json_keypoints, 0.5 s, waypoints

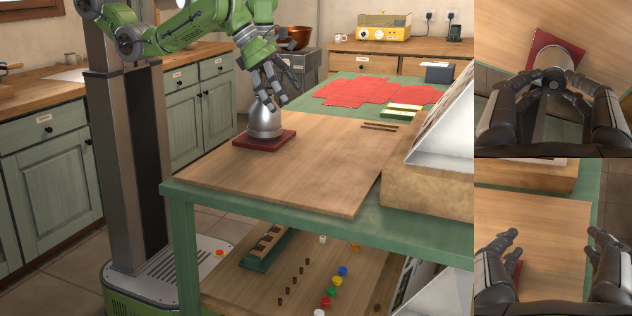R 558 -197 212, 56 10 -82, 17 -98 0, 110, tips 19 -63 146, 18 63 147, -18 63 147, -18 -63 147. L 410 -4 172, 0 0 -100, 36 -93 0, 33, tips 18 25 146, 18 -24 146, -18 -25 146, -18 24 146. Base. Camera 974 -1160 481, -46 80 -38, 87 49 -3
{"right": {"points": [490.8, -209.2, 310.5, 546.4, -133.4, 211.6, 568.8, -261.2, 211.4], "thumb": [18.8, -63.3, 146.3], "index": [18.4, 62.5, 147.2], "middle": [-18.4, 62.9, 147.2], "ring": [-18.4, -63.1, 146.9]}, "left": {"points": [410.1, -4.6, 291.8, 419.9, -28.9, 171.7, 400.7, 20.2, 171.8], "thumb": [18.2, 24.7, 146.1], "index": [18.4, -24.1, 146.0], "middle": [-18.4, -24.7, 146.2], "ring": [-18.4, 24.5, 146.3]}, "base": [0.0, 0.0, 0.000]}

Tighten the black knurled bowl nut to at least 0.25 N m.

{"right": {"points": [490.9, -209.4, 310.4, 546.5, -133.4, 211.5, 569.0, -261.6, 211.4], "index": [18.4, 62.8, 147.1], "middle": [-18.4, 63.2, 147.1], "ring": [-18.4, -63.7, 146.8]}, "left": {"points": [410.4, -5.4, 292.2, 436.8, -4.7, 172.2, 384.0, -6.0, 172.2], "thumb": [18.2, 24.8, 146.1], "index": [18.4, -24.2, 146.0], "middle": [-18.4, -24.3, 146.1], "ring": [-18.4, 23.9, 146.2]}, "base": [0.1, 0.0, 0.000]}
